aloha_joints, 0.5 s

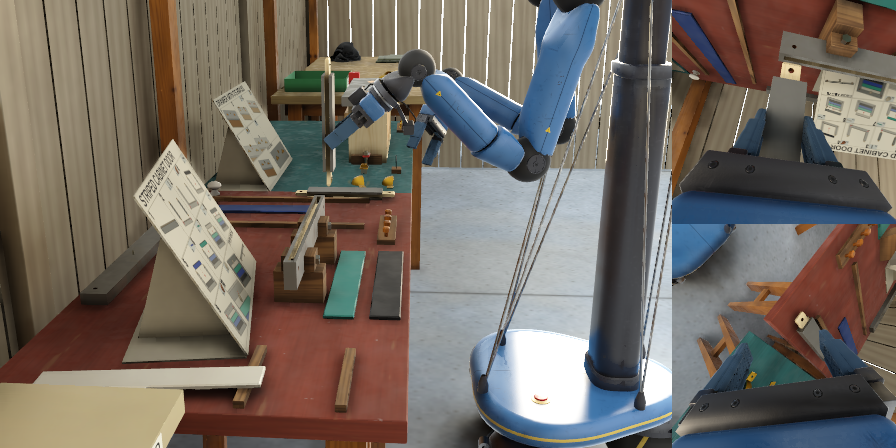R joints 19 -15 131 36 -101 24, 392 -188 105, 35 48 -80, 40 69 60, 94. L joints 16 8 127 12 -87 -11, 576 308 241, 76 0 -64, 0 100 0, 49. Torso joints 594. Base. Camera 403 1893 555, 10 -95 -30, -99 -10 -1
[0.274, 0.146, 2.222, 0.206, -1.517, -0.188, 0.52, 0.332, -0.254, 2.280, 0.624, -1.764, 0.421, 1.00, 0.594, 0.000, 0.000, 0.000]

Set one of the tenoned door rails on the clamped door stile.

[0.265, 0.140, 2.160, 0.199, -1.448, -0.193, 0.42, 0.333, -0.254, 2.280, 0.624, -1.764, 0.421, 1.00, 0.594, 0.000, 0.000, 0.000]
